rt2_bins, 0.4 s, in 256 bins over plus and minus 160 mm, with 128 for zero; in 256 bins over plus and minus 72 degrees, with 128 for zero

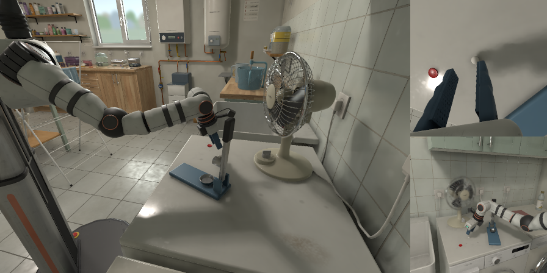R 580 -346 62, 38 -6 -92, -18 -98 -1, 36. Camera 193 -877 421, 47 77 -44, 85 -52 0

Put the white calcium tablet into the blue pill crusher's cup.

0 131 128 122 128 127 128 168
